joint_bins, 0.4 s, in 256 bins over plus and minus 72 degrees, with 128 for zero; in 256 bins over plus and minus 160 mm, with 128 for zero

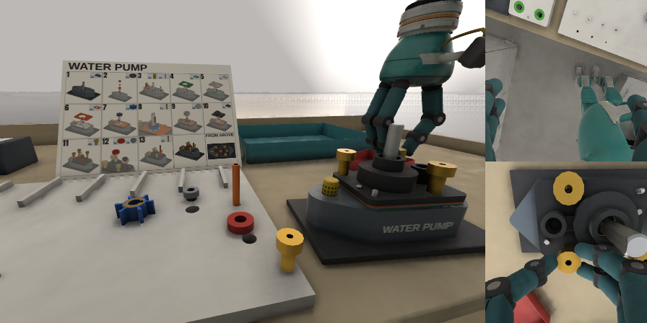R joints 54 105 -42 122 103 -83 -34, 344 -399 111, -1 -1 -100, 35 94 -1, 17, tips 0 -17 145, 12 17 146, -12 18 146. L joints 138 85 -82 101 -51 115 -37, 344 275 398, 0 0 -100, 0 -100 0, 126, tips 0 75 145, 12 -74 147, -12 -74 147. Torso joints 472. Base. Head -29 18. Camera 190 -45 187, 83 -45 -31, -48 -88 0

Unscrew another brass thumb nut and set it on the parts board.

127 128 128 128 128 129 193 41 128 126 128 128 129 128 128 129 128 128 128 128 128 128 128 128 255 128 128 128 128 128 128 128 128 128 128 128 128 128 128 128
